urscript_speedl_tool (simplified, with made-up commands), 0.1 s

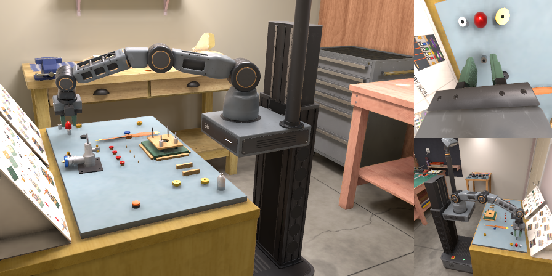R -518 478 1458, -15 94 31, 90 0 43, 29. Base. Camera 550, 1 34 94, 100 -2 0

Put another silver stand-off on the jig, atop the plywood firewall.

speedl(in_tool([-0.027, 0.000, 0.090, 0.00, 0.00, 0.00]), a=5)
rq_move(177)
set_base([0.000, 0.000, 0.00])
